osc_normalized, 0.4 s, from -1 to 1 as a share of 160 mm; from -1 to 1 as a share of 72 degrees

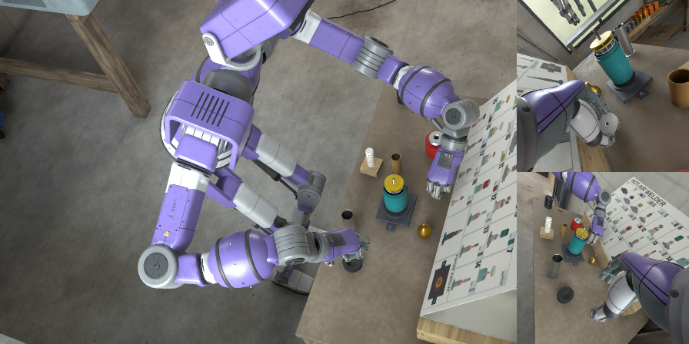R 382 -293 183, 1 0 -100, 71 71 0, 58, tips 15 10 124, 24 84 126, 6 83 125, -10 40 66. L 531 15 37, 2 -2 -100, 16 99 -2, 35, tips 15 -12 124, 24 -63 126, 6 -62 125, -10 -42 56. Base. Camera 709 -817 1527, -38 42 -82, 91 35 -23

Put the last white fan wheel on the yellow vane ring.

[0.000, 0.000, 0.000, 0.000, 0.000, 0.000, -0.22, 0.000, 0.000, 0.000, 0.000, 0.000, 0.000, 0.000, 0.000, 0.000, 0.000, 0.000, 0.000, -0.088, -0.072, 0.541, -0.004, 0.001, 0.054, 0.58, 0.000, 0.000, 0.000, 0.000, 0.000, 0.000, 0.000, 0.000, 0.000, 0.000, 0.000, 0.000, 0.000, 0.000, 0.000]
